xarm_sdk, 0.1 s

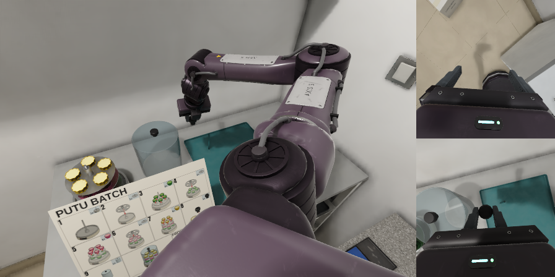R 396 -629 240, 27 -34 -90, -78 -63 0, 32. L 557 263 84, 10 0 -99, 0 -100 0, 110. Base. Head -66 45. Camera 88 -77 749, 28 -65 -70, -92 -40 0
right.set_servo_cartesian([395.6, -629.0, 240.1, 179.8, -26.1, -51.0])
right.set_gripper_position(246)
left.set_servo_cartesian([556.8, 263.4, 84.2, -180.0, -6.0, 0.0])
left.set_gripper_position(850)
base.move(0.0, 0.0, 0.0)
head.move(-66.3, 44.7)

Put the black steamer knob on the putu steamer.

right.set_servo_cartesian([431.1, -588.0, 254.9, 179.8, -26.0, -42.0])
right.set_gripper_position(201)
left.set_servo_cartesian([556.8, 263.5, 84.1, -180.0, -6.0, 0.0])
base.move(0.0, 0.1, 0.0)
